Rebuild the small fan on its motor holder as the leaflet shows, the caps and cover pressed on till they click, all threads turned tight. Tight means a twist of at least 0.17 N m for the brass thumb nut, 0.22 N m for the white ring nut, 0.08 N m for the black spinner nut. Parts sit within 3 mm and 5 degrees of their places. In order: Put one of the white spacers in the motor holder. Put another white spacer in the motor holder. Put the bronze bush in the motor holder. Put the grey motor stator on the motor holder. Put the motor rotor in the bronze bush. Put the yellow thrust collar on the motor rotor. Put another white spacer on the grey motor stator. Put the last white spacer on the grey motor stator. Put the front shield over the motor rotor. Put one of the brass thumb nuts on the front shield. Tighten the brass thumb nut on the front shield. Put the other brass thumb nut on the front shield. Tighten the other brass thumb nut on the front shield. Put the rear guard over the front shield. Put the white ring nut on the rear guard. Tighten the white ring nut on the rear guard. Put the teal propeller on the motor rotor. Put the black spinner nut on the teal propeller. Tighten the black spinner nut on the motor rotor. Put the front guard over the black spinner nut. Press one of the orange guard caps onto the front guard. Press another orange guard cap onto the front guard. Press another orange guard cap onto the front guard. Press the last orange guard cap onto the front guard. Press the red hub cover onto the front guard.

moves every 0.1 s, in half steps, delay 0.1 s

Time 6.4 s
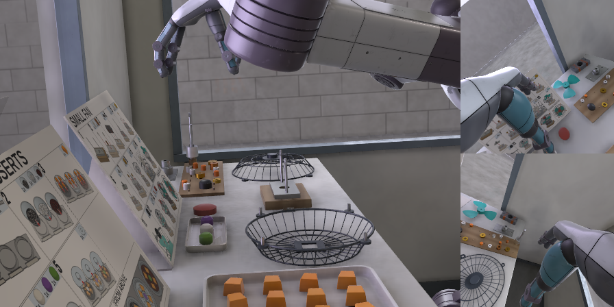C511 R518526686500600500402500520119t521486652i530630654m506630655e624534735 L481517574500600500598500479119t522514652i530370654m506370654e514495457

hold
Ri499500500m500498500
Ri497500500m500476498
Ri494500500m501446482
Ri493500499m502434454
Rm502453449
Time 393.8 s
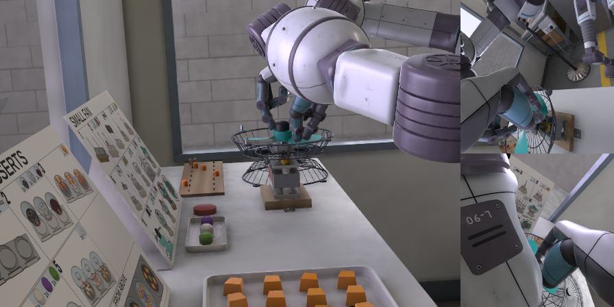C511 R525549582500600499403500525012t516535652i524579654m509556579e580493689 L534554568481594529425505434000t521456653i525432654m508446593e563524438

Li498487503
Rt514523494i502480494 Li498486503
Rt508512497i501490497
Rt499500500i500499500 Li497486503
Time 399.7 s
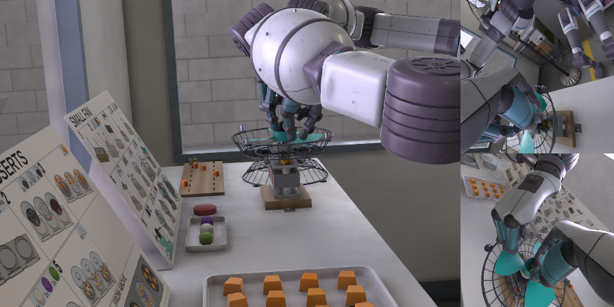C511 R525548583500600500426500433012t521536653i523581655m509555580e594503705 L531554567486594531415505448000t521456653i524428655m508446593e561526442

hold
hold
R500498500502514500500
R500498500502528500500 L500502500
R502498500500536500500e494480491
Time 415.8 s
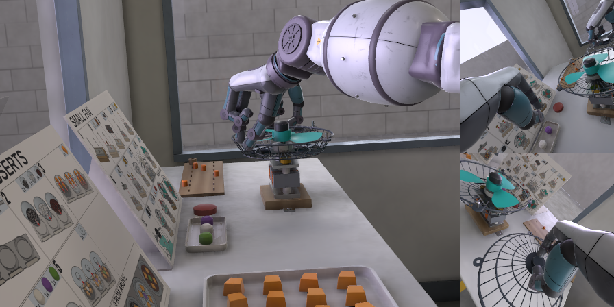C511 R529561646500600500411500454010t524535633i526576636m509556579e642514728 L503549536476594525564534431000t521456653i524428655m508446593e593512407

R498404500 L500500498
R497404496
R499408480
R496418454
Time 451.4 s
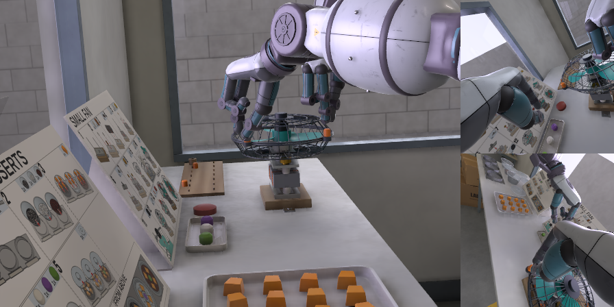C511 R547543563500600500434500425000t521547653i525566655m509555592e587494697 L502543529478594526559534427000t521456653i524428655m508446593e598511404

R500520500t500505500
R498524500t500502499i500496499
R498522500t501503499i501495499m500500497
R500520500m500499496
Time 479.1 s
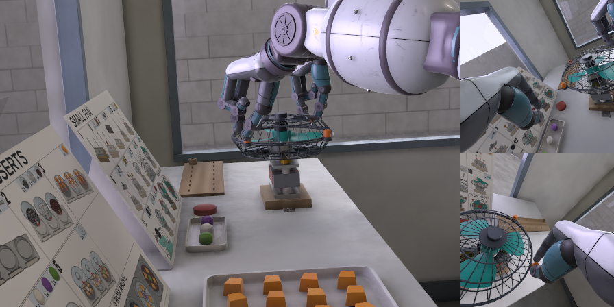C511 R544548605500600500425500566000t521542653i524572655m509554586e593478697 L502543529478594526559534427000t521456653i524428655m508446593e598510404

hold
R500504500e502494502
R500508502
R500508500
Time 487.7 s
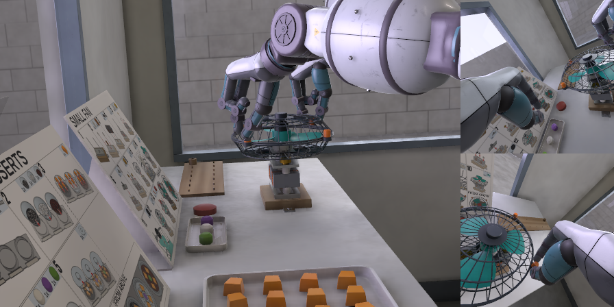C511 R544550605500600500425500566003t521539653i524571656m509554593e593478697 L502543529478594526559534427000t521456653i524428655m508446593e598510404

Rt501510498i501491497m500500497
Rt501513497i502489496m500499496
Ri502489496m500499496
Ri502488496m500500496
Rm500500496
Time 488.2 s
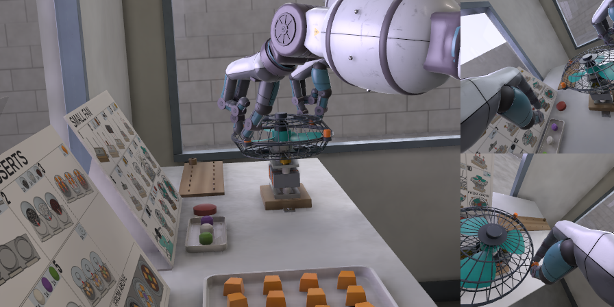C511 R544550605500600500425500566000t521542653i525571655m509553589e593478697 L502543529478594526559534427000t521456653i524428655m508446593e598510404

Rm500500496
Rm500500496
hold
R502500498m500500496
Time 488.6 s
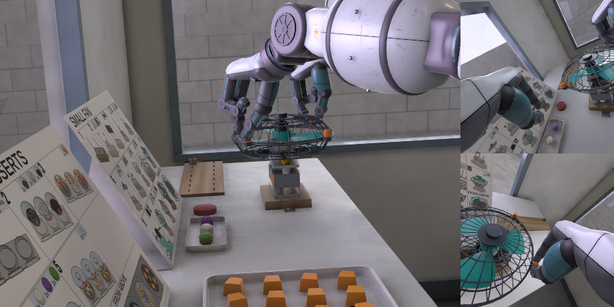C511 R544550605501600500425500566000t521542653i524570655m509554583e593478697 L502543529478594526559534427000t521456653i524428655m508446593e598510404

R505500495500504500500
R507500495500506500500
Rt501512497i502485495m500502498
R504500497500502500500t502512497i503482494
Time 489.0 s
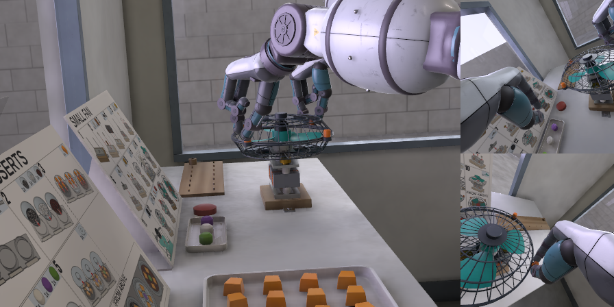C511 R544550605500600500427500568000t521543653i524572655m509554580e593478696 L502544529478594526559534427000t521456653i524428655m508446593e598510404

Rt502513496
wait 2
R506500497500502500500
R505500495
R507500495500504500500
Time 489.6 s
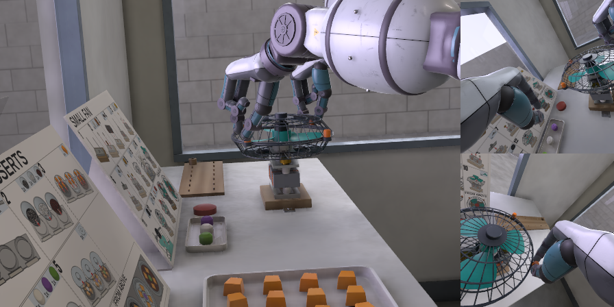C511 R544550605500600500428500569000t521545652i524573656m509556579e592478695 L502543529478594526559534427000t521456653i524428655m508446593e598510404

R507500495
R507500495
hold
hold
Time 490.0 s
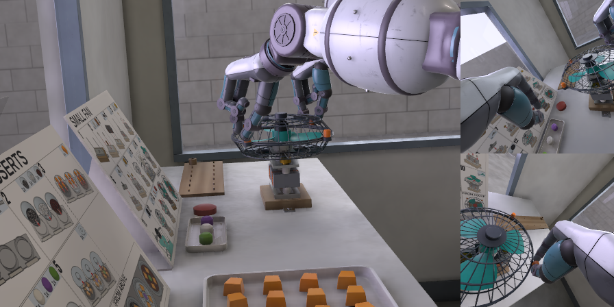C511 R544550604500600501429499570000t521545652i524574656m509556579e592478695 L502544529478594526559534427000t521456653i524428655m508446593e598510404

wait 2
R507500495500502498500
R509500492500504498500
R511500492500504498500t503510497i503480493
R511500492500504500500
Rt503508497
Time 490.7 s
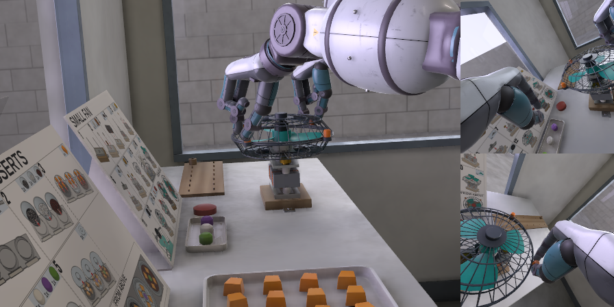C511 R545550604500600501430500572000t521547652i525575656m509556579e591477694 L502544529478594526559534427000t521456653i524428655m508446593e598510404

hold
Rt502507498
hold
hold
hold
hold
hold
hold
hold
hold
hold
hold
Rt502506498i503477492
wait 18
Rt502505498
hold
Ri502477491
hold
hold
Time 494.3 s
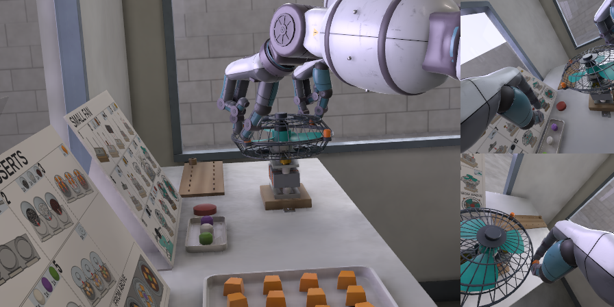C511 R545550604499600501431499572000t522547652i525575656m509556579e590477694 L502544529478594526559534427000t521456653i524428655m508446593e598510404

Rt502506499
hold
hold
hold
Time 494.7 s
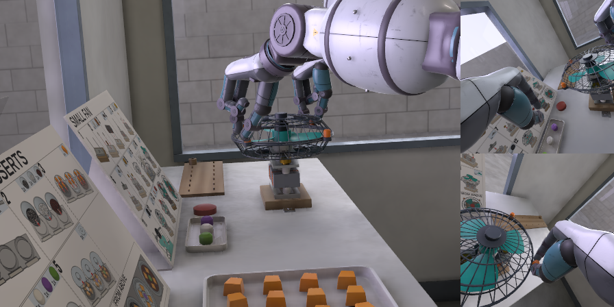C511 R545550604499600501431499572000t522547652i524575656m509556579e590477694 L502544529478594526559534427000t521456653i524428655m508446593e598510404

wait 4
Rt501505498
hold
Ri504476492
hold
hold
R506500497500494498500t501503499i503479493
R500500502500490498500t500502500i502480494
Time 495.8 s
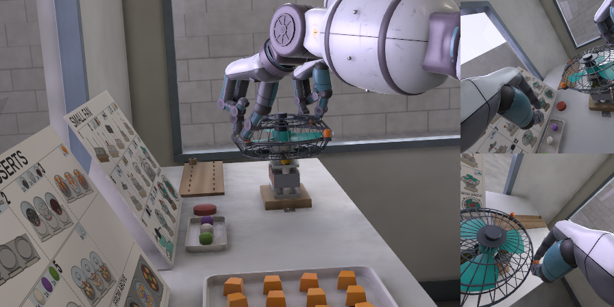C511 R545550604500600501430499572000t522546652i525575656m509556579e591477694 L502544529478594526559534427000t521456653i524428655m508446593e598510404

R497500505500488498500t500502500i502482494
R497500507498488500500i502484495
R499500504i502486496
R500500502500496500500i502488496
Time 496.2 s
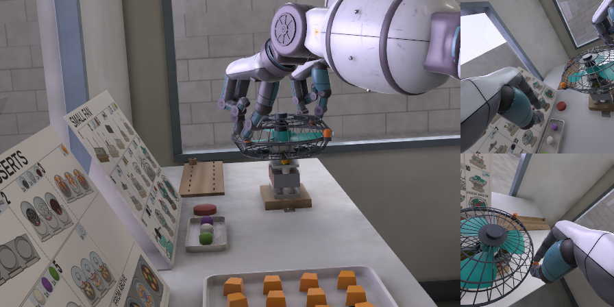C511 R544550605500600500425500566001t522542653i524571655m509556579e593479697 L502543529478594526559534427000t521456653i524428655m508446593e598510404

hold
R500502500t500506498
hold
hold
hold
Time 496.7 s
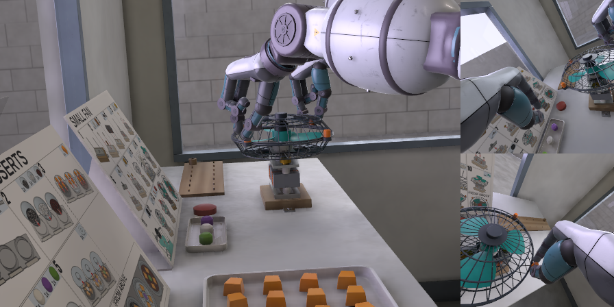C511 R544550605500600500425500566001t522541653i525570655m509556579e593479697 L502543529478594526559534427000t521456653i524428655m508446593e598510404

R500498500i501490497
R500496500
R500494500
Re504490499
hold
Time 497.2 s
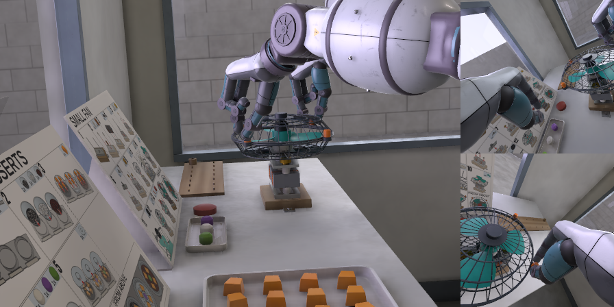C511 R544550605500600500425500566002t522541653i524571655m509556579e594478697 L502543529478594526559534427000t521456653i524428655m508446593e598510404

R502496500
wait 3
Rt500503499i501495498
Rt500499500i500499500
Ri500501500
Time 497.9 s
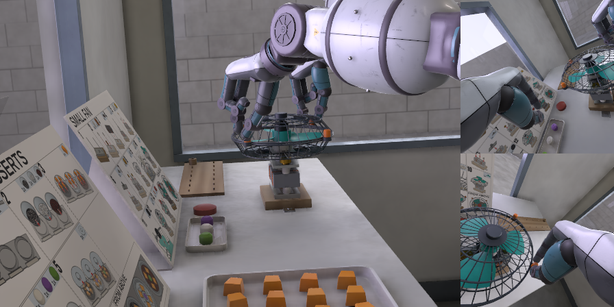C511 R544550605500600500425500566002t522541653i524571655m509556579e594478697 L502543529478594526559534427000t521456653i524428655m508446593e598510404

hold
Rt500499500i500501500
Rt500498500
Rt500495500i499505499m500500501
Ri499509499m500500502
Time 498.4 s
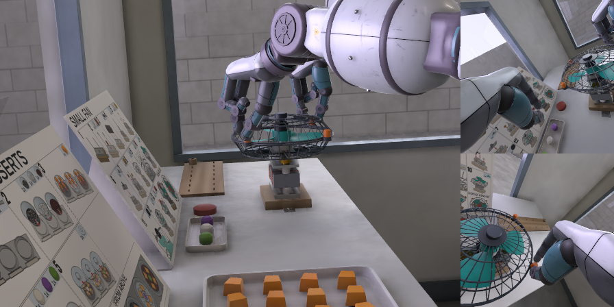C511 R544549605500600500425500566005t522539653i524573656m509556579e594478697 L502543529478594526559534427000t521456653i524428655m508446593e598510404

Rt500498500i499507499m500499508
Rt500501500i500503500m500499506
Rm499499509
Rm499500507
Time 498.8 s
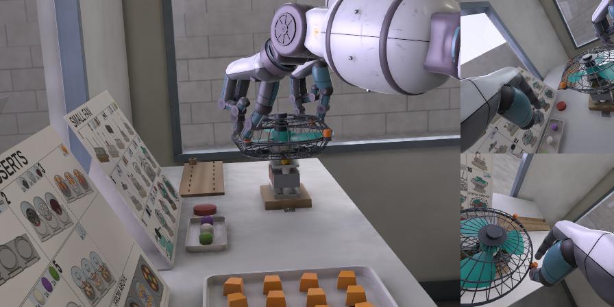C511 R544549605500600500425500566010t522536653i523580655m509554587e594478697 L502543529478594526559534427000t521456653i524428655m508446593e598510404

Ri500499500
Rm500500503
hold
Rm500500501
Lt500506502i500491502m500500505
Lt499523504i501472504m499496525
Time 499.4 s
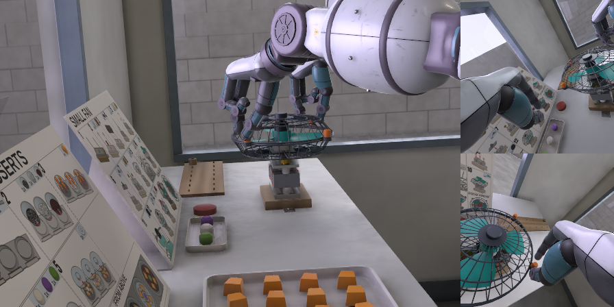C511 R544549605500600500425500566010t522537653i524580655m508554593e594478697 L502543529478594526559534427000t521456653i524428655m508446593e598510404

Lt500543502i504463503m498470551
Lt500548497i508457497m500442552
Lt501536495i507471496m502432533
Li506481496
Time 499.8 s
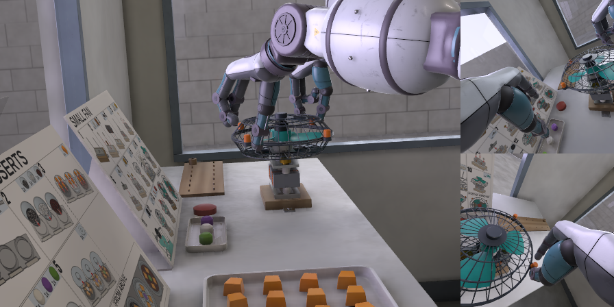C511 R544549605500600500425500566010t522537653i524580655m508554593e594478697 L502543529478594526559534427088t521502655i530384657m507404651e598510404

Li503491497m501478500
hold
hold
Lm500499500
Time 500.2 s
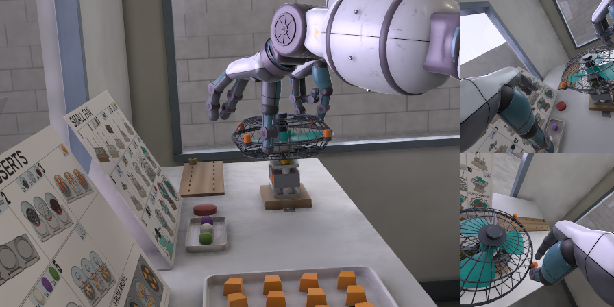C511 R544549605500600500425500566010t522537653i524580655m508554593e594478697 L502543529478594526559534427119t522514652i533374655m509371654e598510404

hold
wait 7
R498470502500498500500 L494500511498502498500t500494501i500498499m500502500
R493446505498492500500 L484504525493504497500t500490501i500501499m500505500
R475446519495472505500e547524547 L472524548489508494500t500488501i500504499m500508500
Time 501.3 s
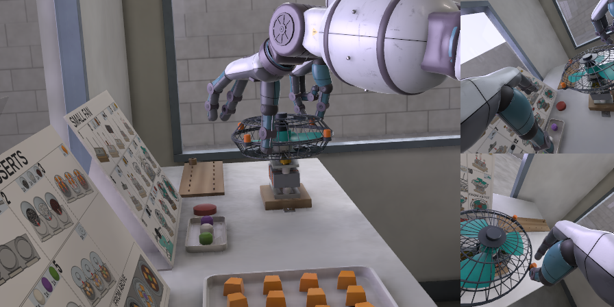C511 R543544605500600500423500564010t522537653i524580655m508554593e596476698 L501544531479595525558533426113t522508653i533379656m509372654e595510406

R457472534493450505500e564570574 L465550565486510492500t500489500i501505498m500510500
R443494548491438508500e578606590 L459568578484510491500t500489500m500511500
R440502551490436512500 L457572579482510491500t500489500i500505499m500511500
R441504549490436514500 L456570575484512491500t500489500i500507500m500511500
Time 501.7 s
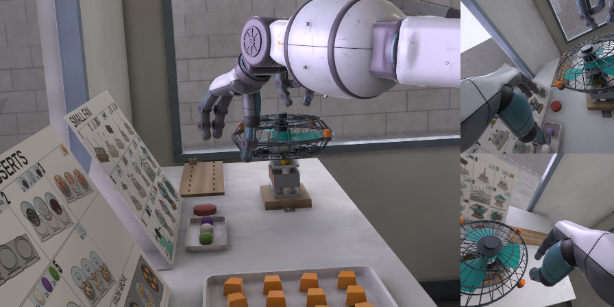C511 R535540611497600496407499537010t522537653i524580655m508554593e605487709 L495554542486597518555523420092t522496653i534384654m509384654e583510415

R445502544491436516500 L460568572484512491500t500489500i500510500m500511500e422510587
R442504542491436516500 L458568572484512491500t500495500i500511500m500511500e425508592
R443506544491436518500 L458568574484512491500t500496500i500511500m500510500e431508595
R441506547491436518500 L458570572486510490500i500505500m500505500e439514594
